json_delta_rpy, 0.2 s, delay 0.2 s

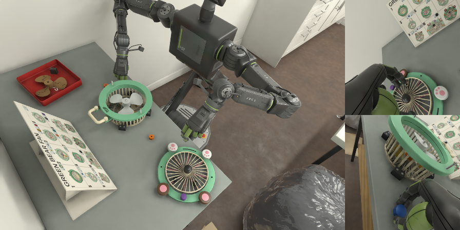R 343 -231 15, -1 -1 -100, 73 68 -2, 19, tips 15 30 124, 23 64 125, 6 65 125, -10 42 56, -22 42 51. L 440 315 199, 0 0 -100, -100 0 0, 57, tips 15 -11 124, 24 -82 125, 6 -83 125, -10 -40 66, -21 -40 59. Base. Camera 921 536 962, -50 -35 -79, -68 72 12

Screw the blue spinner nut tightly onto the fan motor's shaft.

{"right": {"position": {"x": 1.2, "y": 0.7, "z": 19.0}, "rotation": {"roll": 0.0, "pitch": 0.1, "yaw": 0.5}, "grip": 0.05}, "left": {"position": {"x": 0.3, "y": -0.3, "z": 0.0}}}
